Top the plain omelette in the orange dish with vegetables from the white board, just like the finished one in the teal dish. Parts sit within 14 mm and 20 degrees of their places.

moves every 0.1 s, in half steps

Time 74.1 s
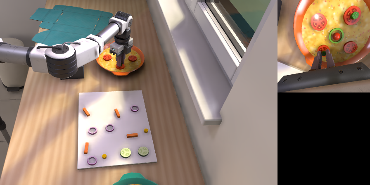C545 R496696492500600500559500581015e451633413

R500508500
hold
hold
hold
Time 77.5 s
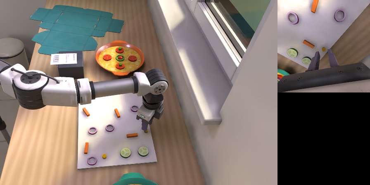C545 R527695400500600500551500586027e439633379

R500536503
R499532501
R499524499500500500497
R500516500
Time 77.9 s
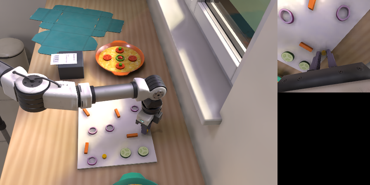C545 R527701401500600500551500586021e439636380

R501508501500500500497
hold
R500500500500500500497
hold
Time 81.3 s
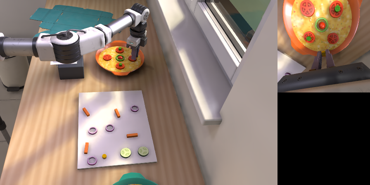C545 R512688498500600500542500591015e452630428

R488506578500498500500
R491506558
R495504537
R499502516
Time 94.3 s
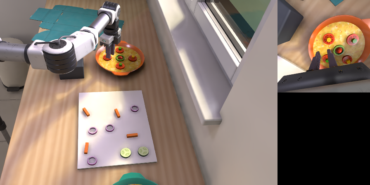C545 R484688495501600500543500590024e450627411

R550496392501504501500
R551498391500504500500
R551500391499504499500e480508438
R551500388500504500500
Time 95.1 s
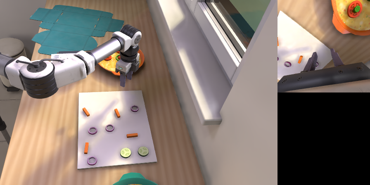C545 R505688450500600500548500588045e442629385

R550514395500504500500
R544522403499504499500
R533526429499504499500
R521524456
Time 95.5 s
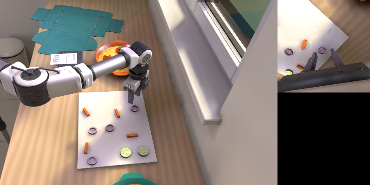C545 R514692431500600500550500586045e439631380

R510516482
hold
hold
hold
hold
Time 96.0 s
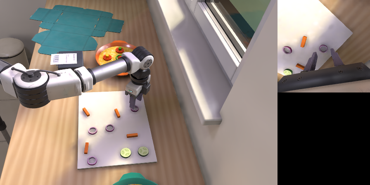C545 R515694429500600500551500586045e439632380

R500512500
R497526500
R497534500
R499532499
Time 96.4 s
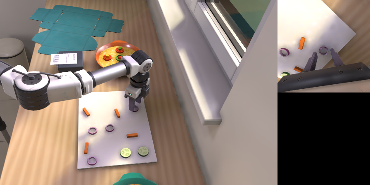C545 R515699429500600500551500586045e439634380

R500526500
R500518500
hold
hold
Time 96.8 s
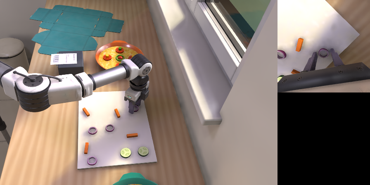C545 R515702429500600500550500586045e439636380

R500498500500500500497
hold
R500500500
R500500500500500500496
hold
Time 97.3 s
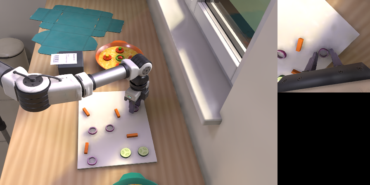C545 R515702429500600500550500586041e439636380

R500500500500500500497
hold
R500500500500500500497
hold
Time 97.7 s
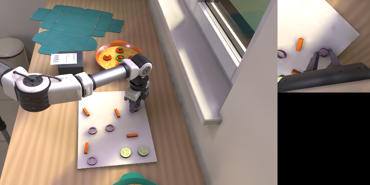C545 R515702429500600500550500586034e439636380

R500500500500500500497
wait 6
R500486500
R499470504
R495448523500502500500
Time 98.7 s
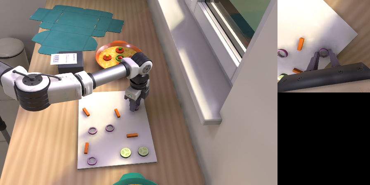C545 R515699429500600500551500586032e439634380

R489438548
R484446577500502500500
R480466595500502500500
R477484603500504500500
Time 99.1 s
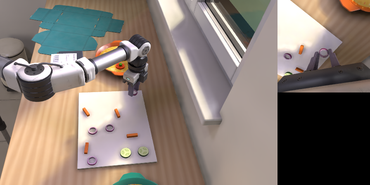C545 R512689442500600500552500585032e442629385

R477492606500504500500
R475498608
R475500608500502500500
R475502605500504500500
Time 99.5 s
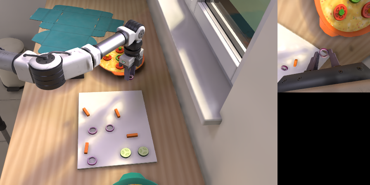C545 R507688464500600499554500584032e447628397

R475500605
R477500606501504501500
R477500606
R477500606501504499500
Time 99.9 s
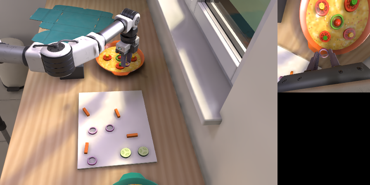C545 R502688486499600500556500583032e451628411

R477500606
R475500608500502500500
R477502606500504500500
R477504603
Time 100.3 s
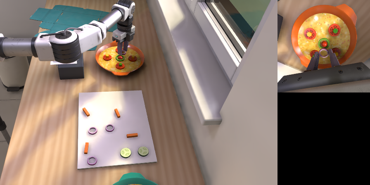C545 R497688507500600500558500581032e452628429

R478504596501502499500
R482506572
R491506547500502500500
R496504521
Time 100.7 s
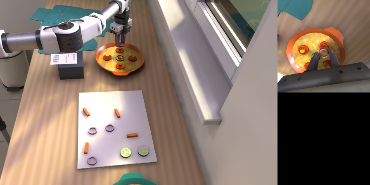C545 R493689523500600500559500581032e451629443

hold
R500500500501500499500
hold
hold
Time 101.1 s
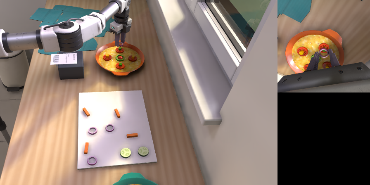C545 R493689524500600500559500580032e451629443

R500512500
R503526500
R503536500
R501534501
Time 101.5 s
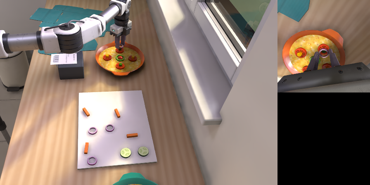C545 R493694524500600500559500580032e451631444

R500526500
R501516499500500500509
hold
R500502500
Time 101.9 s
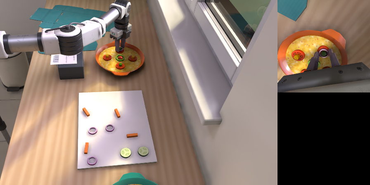C545 R493697524500600500559500581039e451633444

hold
hold
hold
R500484500
R500468494
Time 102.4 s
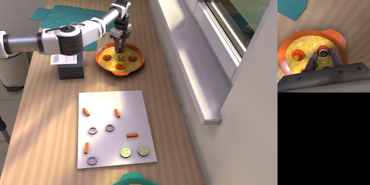C545 R493697524500600500559500580041e451633444

R500456460
R499458424499502501504
R500472394499504501500
R498484385e500496385
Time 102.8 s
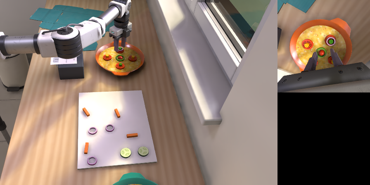C545 R493689511500600500560500580045e452628430

R498496380500504500500e493500381
R496500378e486500386
R496502378499504501500
R498500380
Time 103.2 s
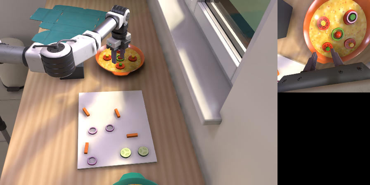C545 R493688486501600500562499578045e450628406

R498500380499502501500
R498500380500502500500
R498500380500504500500
R498500380
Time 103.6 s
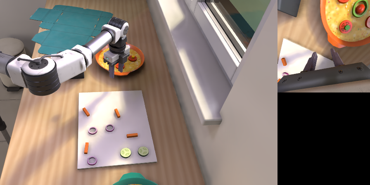C545 R492688462501600500564499577045e442628386

R498500380499502501500
R498500380499504501500
R498500380
R498502380
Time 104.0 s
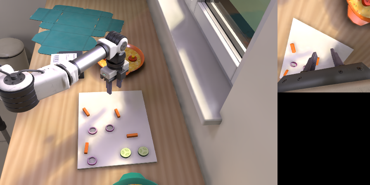C545 R492688437501600500565500576045e431627370

R498502380501502501500
R498506383501504501500
R498514385
R498522394497502500500
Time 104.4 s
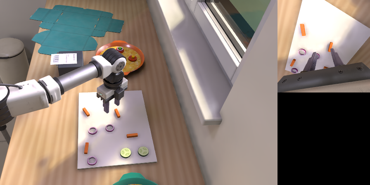C545 R492689413500600501567499575045e419628358

R498526422499502501500
R498522453500502500500
R498514479
R500506492
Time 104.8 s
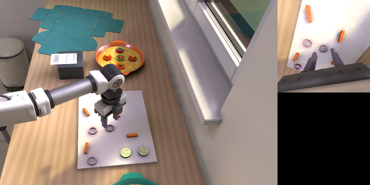C545 R491693402500600500567500574045e414630354

hold
hold
R500512500
R500526500
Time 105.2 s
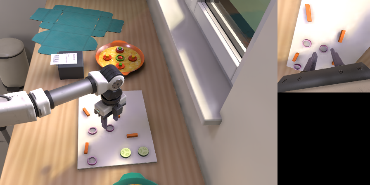C545 R491694401500600500567500574045e414631354

R500534500
R501532501
R500526500
R500516500
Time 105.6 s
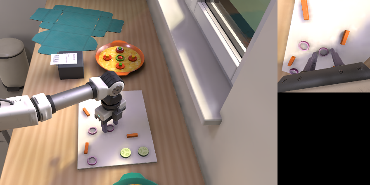C545 R491701402500600500567500574045e415634354

R500508500
hold
hold
R500500500500500500497
R500500500500500500496
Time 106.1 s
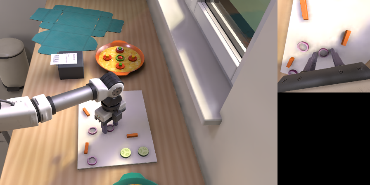C545 R491702402500600500567500574045e415634354

hold
hold
R500498500500500500497
hold
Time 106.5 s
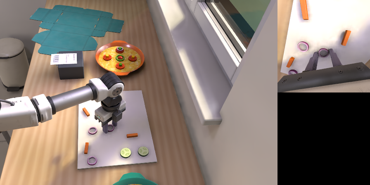C545 R492702402500600500567500574038e415634354

R500500500500500500497
hold
R500500500500500500497
hold
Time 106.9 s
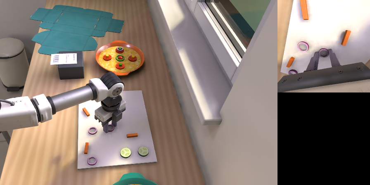C545 R491702402500600500567500574033e415634354

hold
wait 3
R500486500
R500470506
R503448525500502500500
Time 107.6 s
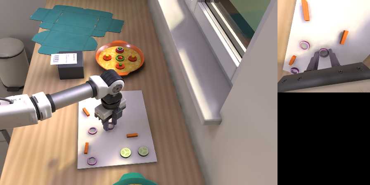C545 R492698402500600500568500574033e415633354

R509438551
R515448576500502500500
R519468595500502500500
R519486606499504501500
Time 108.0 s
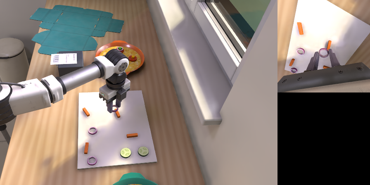C545 R494689418500600500569500573033e422628360

R521492607
R521496607500502500500
R521498607501502499500
R519500609501504499500
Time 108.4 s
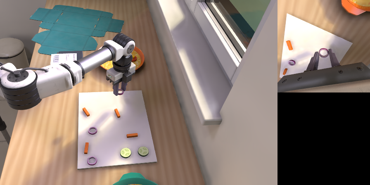C545 R498688440500600500570500571033e434627374

R519502609
R521500607
R519500606500502500500
R519500606500504500500
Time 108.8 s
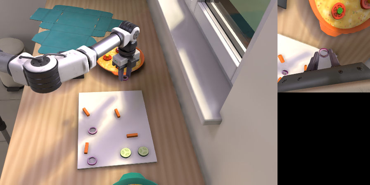C545 R502688462499600500572501570033e444627390

R519500609
R519500609500504497500
R519498609
R518500607501502499500
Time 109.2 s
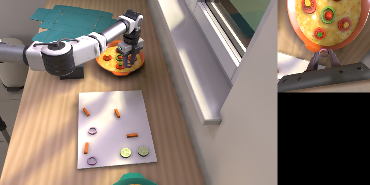C545 R506688484500600500573500568033e450628410

R519500606501502499500
R519504603
R516504597500502500500
R513506575500502500500
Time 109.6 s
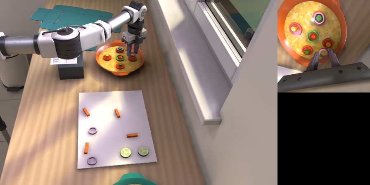C545 R510689505499600500574501567033e452629433

R509506548
R506504520
hold
hold
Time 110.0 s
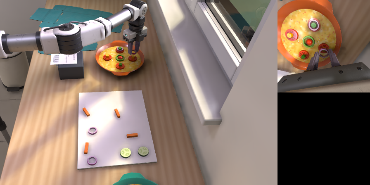C545 R510690509500600500575500567033e451630441

R500500500
R500502500
R500512500
R501526499
R501534499
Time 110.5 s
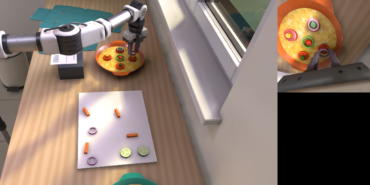C545 R510692509500600500575500567033e451631441

R500532500
R500524500
R500516500500502500509
hold
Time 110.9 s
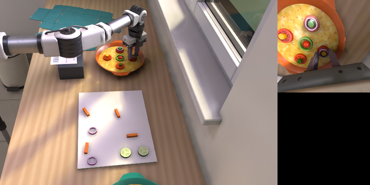C545 R511697509500600500575500566033e452634441

hold
hold
R500500500
hold
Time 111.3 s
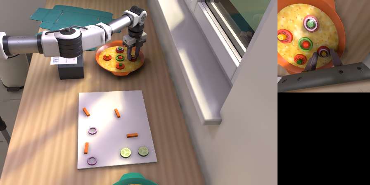C545 R511698509500600500575500566042e452634441

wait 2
R500486500
R497470494
R488456466
R480458432500502500503
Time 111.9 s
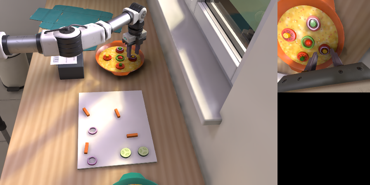C545 R510692507500600500575500566042e452631437

R474470404
R468484393500502500500
R464496389500504500500
R464500389
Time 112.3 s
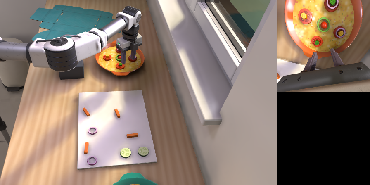C545 R503688486501600500576499565045e451627412

R465500390500504503500
R465500390
R464500389499502501500
R464502389499502501500
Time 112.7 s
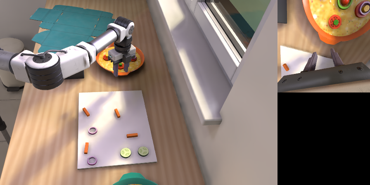C545 R496688464501600500577499563045e444626390

R465502390499504501500
R465502390
R465500390500504500500
R465500390
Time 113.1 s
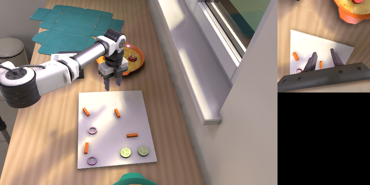C545 R489688441501600500579499561045e432625371

R465500390500502503500
R465502390500502503500
R465502390499504501500
R465506390500504500500
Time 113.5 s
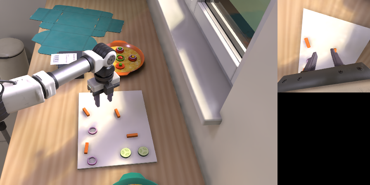C545 R482688419500600500580500560045e417625357

R467514394
R468522404499502501500
R477524429499502501500
R485522455
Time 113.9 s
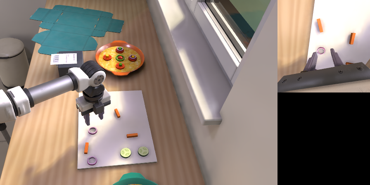C545 R476692400500600500581500559045e403626348

R494514480
hold
hold
R500514500
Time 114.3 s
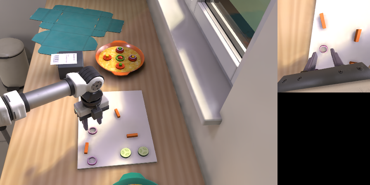C545 R476694397500600500581500558045e401627347

R499528499
R499536499
R501532499
R500524500
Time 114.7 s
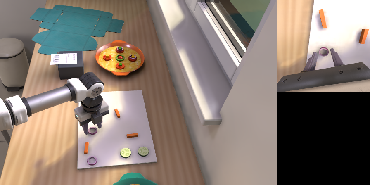C545 R476700397500600500581500558045e401630346

R500516500
R500508500
hold
hold
R500500500500502500497
